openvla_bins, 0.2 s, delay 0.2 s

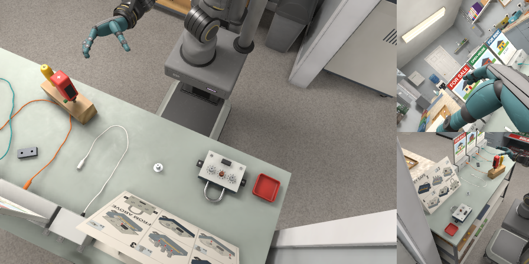R -229 -206 716, 19 90 -40, -98 14 -16, 81, tips 13 -10 103, 18 89 104, 3 90 105. Base. Camera 990, 9 -38 -92

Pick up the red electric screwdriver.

130 128 128 128 128 128 255 128 128 128 128 128 128 128 128 128 128 129 128
